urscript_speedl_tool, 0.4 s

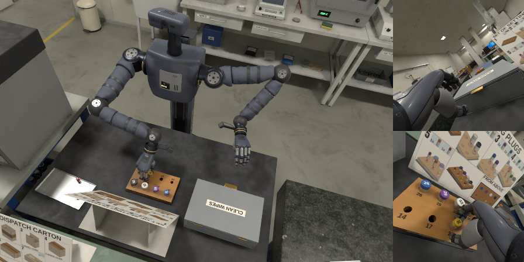R -173 1162 652, 2 100 -1, -45 0 -89, 35, tips 16 21 125, 24 71 125, 6 70 125, -10 40 64, -22 39 57. L 266 1047 673, -4 70 -72, 4 72 69, 50, tips 15 -15 124, 21 -79 126, 4 -79 125, -12 -80 122, -27 -82 110. Base. Camera 2005, 5 77 63, 100 -6 0

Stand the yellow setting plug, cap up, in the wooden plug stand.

speedl(in_tool([0.012, -0.002, -0.028, -0.01, -0.05, 0.00]), a=5) # right
rq_move(174) # right
set_thumb([-0.001, 0.003, 0.000]) # right
set_index([0.000, 0.000, 0.000]) # right
set_middle([0.000, 0.000, 0.000]) # right
set_ring([0.000, 0.000, 0.004]) # right
set_little([0.000, 0.000, 0.005]) # right
speedl(in_tool([0.000, 0.000, 0.000, 0.00, 0.00, 0.00]), a=5) # left
rq_move(124) # left
set_thumb([0.000, 0.000, 0.000]) # left
set_index([0.000, 0.000, 0.000]) # left
set_middle([0.000, 0.000, 0.000]) # left
set_ring([0.000, 0.000, 0.000]) # left
set_little([0.000, 0.000, 0.000]) # left
set_base([0.000, 0.000, 0.000])
